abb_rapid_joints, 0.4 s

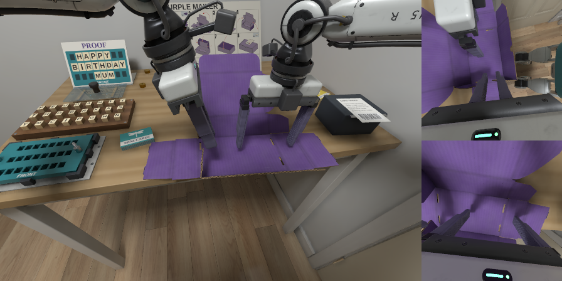R joints 121 26 -115 91 -61 79 -133, 479 -115 32, 0 2 -100, 16 -99 -2, 128. L joints 125 29 -106 103 -56 69 -13, 422 27 90, 4 -29 -95, -99 -16 0, 25. Torso joints 208. Base. Head 4 44. Camera 152 6 341, 72 5 -70, 7 -100 0
T_ROB_R: MoveAbsJ [120.9,25.6,-115.3,90.7,-61.2,79.2,-132.9], vmax, fine, tool0;
T_ROB_R: g_MoveTo 127.9;
T_ROB_L: MoveAbsJ [124.8,29.1,-106.1,102.7,-56.0,69.1,-13.4], vmax, fine, tool0;
T_ROB_L: g_MoveTo 24.8;
Set_torso [208.5];
Set_base [0.0,0.0,0.0];
Set_head [3.9,44.1];

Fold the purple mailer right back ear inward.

T_ROB_R: MoveAbsJ [119.1,40.8,-113.1,85.6,-57.4,82.2,-149.5], vmax, fine, tool0;
T_ROB_R: g_MoveTo 50.2;
T_ROB_L: MoveAbsJ [122.9,19.3,-107.4,91.4,-56.0,74.8,-15.5], vmax, fine, tool0;
T_ROB_L: g_MoveTo 76.1;
Set_torso [210.6];
Set_base [0.0,-0.1,0.0];
Set_head [4.0,44.1];
